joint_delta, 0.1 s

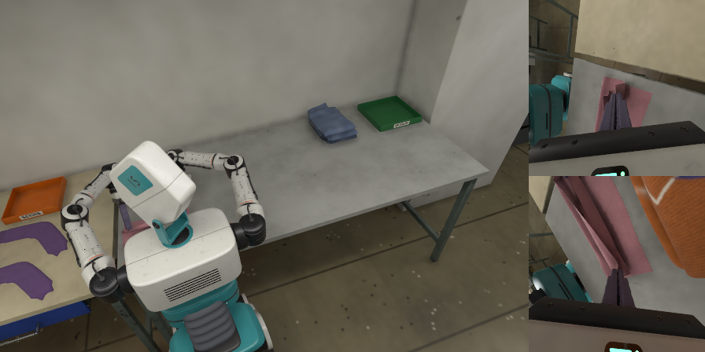R joints 96 13 -98 61 -49 100 4, 435 -36 840, -53 19 -83, 57 -64 -51, 2. L joints 102 18 -114 52 126 -113 -42, 466 205 838, -57 6 -82, 79 30 -53, 2. Torso joints 211. Base. Camera -654 -53 1936, 70 -25 -67, -40 -91 -8

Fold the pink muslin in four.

R499501501504503505501498 L503509502518500504508498
